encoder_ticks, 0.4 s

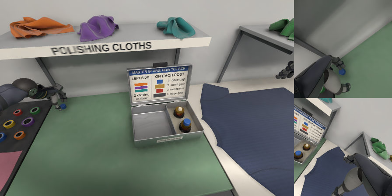R joints 29 90 7 113 89 -89 24, 428 -435 338, 0 0 -100, 100 0 0, 96, tips 15 -12 123, 21 106 124, 4 106 125, -13 107 122, -28 104 102. L joints 79 67 -90 83 67 -47 35, 617 458 71, -1 -1 -100, -99 -16 1, 50, tips 15 -14 124, 24 -80 125, 6 -80 125, -10 -40 66, -22 -39 59. Torso joints 651. Head 0 43. Camera 133 0 568, 73 0 -68, 0 -100 0
2372,3070,2131,3339,3065,1036,2315,96,15,-12,123,21,106,124,4,106,125,-13,107,122,-28,104,102,2952,2813,1020,2990,2813,1510,2444,50,15,-14,124,24,-80,125,6,-80,125,-10,-40,66,-22,-39,59,651,2048,2537

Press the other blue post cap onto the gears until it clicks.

2373,3069,2132,3339,3065,1035,2315,96,15,-12,123,21,106,124,4,106,125,-13,107,122,-28,104,102,2932,2753,1029,2852,2841,1540,2401,50,15,-14,124,24,-79,125,6,-80,125,-10,-40,66,-21,-39,59,651,2048,2537
